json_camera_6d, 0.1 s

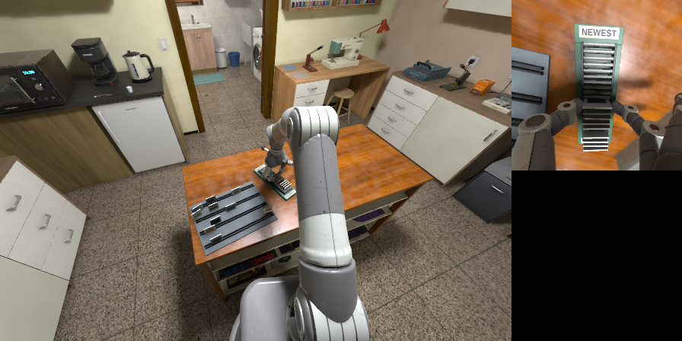R 104 24 1031, 3 66 75, 78 -48 39, 47, tips 0 -35 176, 30 126 156, 0 35 178, -30 126 156. Camera 833, 0 -68 -73
{"arm": {"position": [0.104, 0.024, 1.031], "rotation": [-0.623, -0.572, 0.534, 0.781, -0.484, 0.394], "gripper": 0.047, "thumb": [0.000, -0.035, 0.176], "index": [0.030, 0.126, 0.156], "middle": [0.000, 0.035, 0.178], "ring": [-0.030, 0.126, 0.156]}}

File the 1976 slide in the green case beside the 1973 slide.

{"arm": {"position": [0.104, 0.020, 1.028], "rotation": [-0.623, -0.572, 0.534, 0.782, -0.484, 0.393], "gripper": 0.048, "thumb": [0.000, -0.035, 0.176], "index": [0.030, 0.126, 0.156], "middle": [0.000, 0.036, 0.178], "ring": [-0.030, 0.126, 0.156]}}
